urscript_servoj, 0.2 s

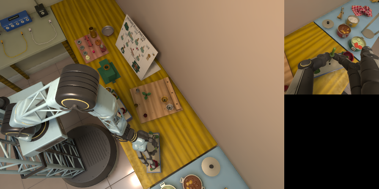R joints 27 45 -5 133 18 -40 89, 562 -380 218, 43 -53 -73, -74 -67 5, 3, tips 0 -15 175, 30 102 174, 0 11 178, -30 95 176. Torso joints 715. Base. Camera 468 -498 1401, 16 36 -92, 87 -49 -4
servoj([0.4751, 0.7851, -0.0799, 2.3132, 0.3101, -0.6944, 1.5576])
rq_move(250)
set_thumb([0.000, -0.015, 0.175])
set_index([0.030, 0.102, 0.174])
set_middle([0.000, 0.011, 0.178])
set_ring([-0.030, 0.095, 0.176])
set_torso([0.715])
set_base([0.000, 0.000, 0.0000])

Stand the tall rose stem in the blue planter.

servoj([0.4753, 0.7848, -0.0773, 2.3253, 0.3092, -0.7060, 1.5607])
rq_move(255)
set_thumb([0.000, -0.004, 0.171])
set_index([0.030, 0.107, 0.170])
set_middle([0.000, -0.007, 0.170])
set_ring([-0.030, 0.096, 0.176])
set_base([0.000, 0.000, 0.0003])
